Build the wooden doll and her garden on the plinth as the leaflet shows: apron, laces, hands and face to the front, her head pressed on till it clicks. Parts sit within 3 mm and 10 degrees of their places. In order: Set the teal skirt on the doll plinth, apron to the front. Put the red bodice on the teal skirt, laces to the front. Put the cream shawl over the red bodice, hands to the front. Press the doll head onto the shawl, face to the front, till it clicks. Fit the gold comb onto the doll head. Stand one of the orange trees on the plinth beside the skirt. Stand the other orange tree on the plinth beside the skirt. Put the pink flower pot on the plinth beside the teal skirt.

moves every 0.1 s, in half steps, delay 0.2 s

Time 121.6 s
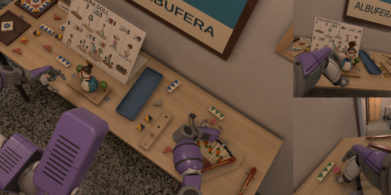C563 R599839390533565569590500457033t515514625i515580626m506544574r490540566e556793297 L424808420566571476465500406035t515488624i515419625m506456574r490460566e356731357

R505510512t500504500i500494500
R504506507t500504500i500494500
R501504504t500504500i500494500
Rt500505500i500493500
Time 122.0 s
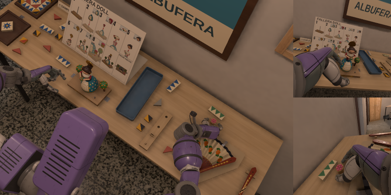C563 R601842394533565569590500457026t515518625i515574626m506544574r490540566e554794300 L424808420566571476465500406035t515488624i515419625m506456574r490460566e356731357

Rt500505500i500493500
Rt500505500i500493500
Rt500505500i500493500
Rt500505500i500493500
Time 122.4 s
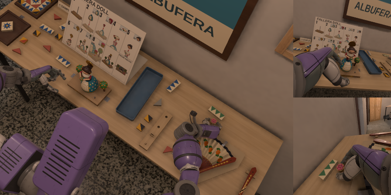C563 R601842394533565569590500457016t515523625i515566626m506544574r490540566e554794300 L424808420566571476465500406035t515488624i515419625m506456574r490460566e356731357

Rt500503499i500495498
Rt500507498i501492497m500500498r500500498
Ri501493497m500500497r500500497
R500498500i501495498r500500497
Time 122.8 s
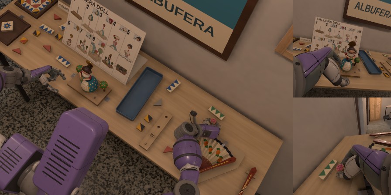C563 R601842394533565569590500457013t515524625i515562626m506544574r490540566e554794300 L424808420566571476465500406035t515488624i515419625m506456574r490460566e356731357

R500480500m500500497r500500497
R498460500m500500497r500500497
R489452501500498500500t501505499i501496499m500500497r500501498
R474460506500494500500
